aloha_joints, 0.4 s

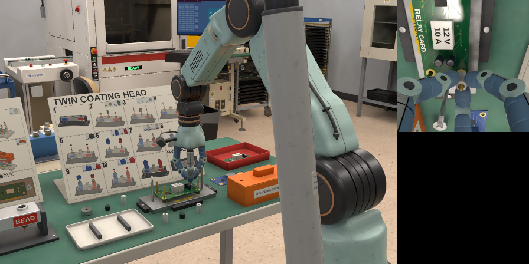R joints 14 22 100 3 48 28, 460 -123 913, -1 0 -100, 72 -70 0, 7, tips 0 -13 146, 9 5 145, -9 5 146. Torso joints 227. Base. Camera -362 715 1394, 66 -70 -29, -73 -69 0
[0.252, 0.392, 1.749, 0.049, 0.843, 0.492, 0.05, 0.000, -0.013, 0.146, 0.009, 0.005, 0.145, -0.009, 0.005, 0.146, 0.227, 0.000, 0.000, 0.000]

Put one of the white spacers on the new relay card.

[0.252, 0.399, 1.753, 0.050, 0.830, 0.491, 0.00, 0.000, -0.005, 0.143, 0.001, -0.001, 0.140, 0.001, 0.000, 0.140, 0.227, 0.000, 0.000, 0.000]
